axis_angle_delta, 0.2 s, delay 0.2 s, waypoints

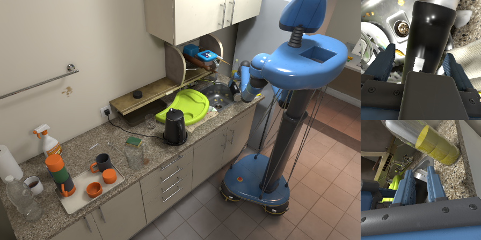R 506 -291 967, 88 44 -17, 19 -66 -72, 24. L 508 -134 937, 24 11 -96, -52 -82 -22, 88. Base. Camera -653 1453 2167, 58 -49 -65, -64 -77 0

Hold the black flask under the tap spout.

right position: 0.0 0.0 0.0; rotation: -0.35 0.60 0.72 0.8
left position: -0.5 0.6 -4.2; rotation: 0.58 0.81 0.06 7.4
base: 0.0 0.0 0.0
